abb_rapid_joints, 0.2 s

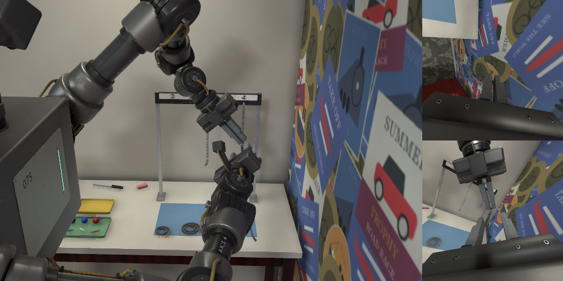R joints 68 -8 -78 79 -8 -5 -157, 510 329 404, 15 99 0, 73 -11 68, 36. L joints 137 -3 120 131 69 -12 50, 512 409 410, 68 -9 -73, 72 -11 68, 5. Torso joints 808. Camera 442 -674 882, -1 91 -41, 100 2 1
T_ROB_R: MoveAbsJ [67.6,-7.9,-78.4,78.8,-8.1,-4.6,-157.5], vmax, fine, tool0;
T_ROB_R: g_MoveTo 36.4;
T_ROB_L: MoveAbsJ [136.7,-2.8,119.5,130.6,69.0,-12.4,49.6], vmax, fine, tool0;
T_ROB_L: g_MoveTo 4.7;
Set_torso [808.1];

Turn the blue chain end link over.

T_ROB_R: MoveAbsJ [69.6,-11.2,-81.1,73.8,-5.7,-3.0,-156.0], vmax, fine, tool0;
T_ROB_L: MoveAbsJ [136.8,-3.7,119.8,130.5,68.9,-12.5,50.3], vmax, fine, tool0;
T_ROB_L: g_MoveTo 0.2;
